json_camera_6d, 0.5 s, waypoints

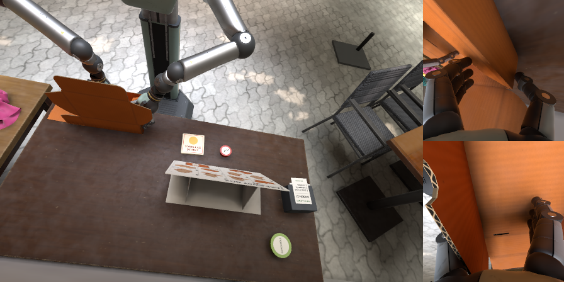R -525 -196 1005, -17 52 84, -8 84 -53, 126, tips 0 -75 145, 23 74 146, 0 74 146, -23 74 147. L -339 -104 913, -65 54 54, 66 75 4, 77, tips 0 49 145, 23 -46 147, 0 -46 147, -23 -46 147. Base. Camera 883, 16 -46 -87
{"right": {"position": [-0.525, -0.196, 1.005], "rotation": [0.982, 0.156, 0.103, -0.078, 0.842, -0.533], "gripper": 0.126, "thumb": [0.000, -0.075, 0.145], "index": [0.023, 0.074, 0.146], "middle": [0.000, 0.074, 0.146], "ring": [-0.023, 0.074, 0.147]}, "left": {"position": [-0.339, -0.104, 0.913], "rotation": [0.381, -0.379, 0.843, 0.658, 0.752, 0.041], "gripper": 0.077, "thumb": [0.000, 0.049, 0.145], "index": [0.023, -0.046, 0.147], "middle": [0.000, -0.046, 0.147], "ring": [-0.023, -0.046, 0.147]}, "base": [0.000, 0.000, 0.000]}

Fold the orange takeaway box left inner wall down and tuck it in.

{"right": {"position": [-0.528, -0.193, 1.016], "rotation": [0.982, 0.156, 0.109, -0.086, 0.874, -0.477], "gripper": 0.117, "thumb": [0.000, -0.076, 0.145], "index": [0.023, 0.069, 0.148], "middle": [0.000, 0.069, 0.149], "ring": [-0.023, 0.069, 0.148]}, "left": {"position": [-0.340, -0.116, 0.926], "rotation": [0.396, -0.653, 0.645, 0.820, 0.568, 0.072], "gripper": 0.081, "thumb": [0.000, 0.050, 0.145], "index": [0.023, -0.049, 0.146], "middle": [0.000, -0.049, 0.147], "ring": [-0.023, -0.049, 0.147]}, "base": [0.000, 0.000, 0.000]}
